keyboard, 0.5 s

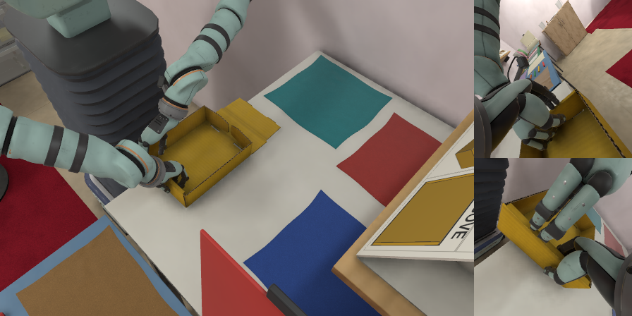R -166 760 457, -11 99 -9, 72 14 68, 4, tips 13 34 102, 19 50 104, 2 51 103. L -198 707 515, -9 99 -10, 62 13 77, 20, tips 13 -23 104, 18 -55 105, 3 -55 105. Base. Camera 780, -1 81 58, 100 1 0

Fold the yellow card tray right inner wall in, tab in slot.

R> x4 thumb -2 -11 9 index 0 8 6 middle 0 2 1 L> f4
